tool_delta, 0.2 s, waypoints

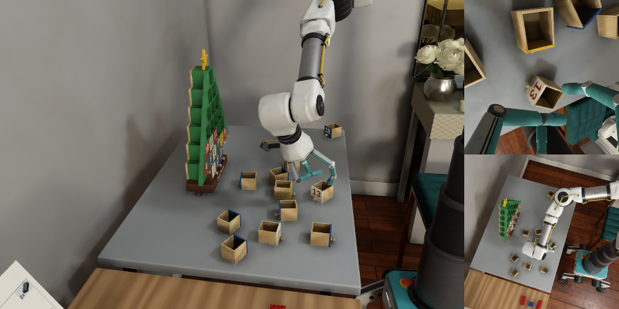R 201 588 929, 39 87 31, 68 -50 53, 58, tips 0 30 179, 33 18 199, -33 19 200. Camera 653, -2 47 88, 100 5 0

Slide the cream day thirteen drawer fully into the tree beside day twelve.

R500500500500500500499t500500500i500500500m500500500
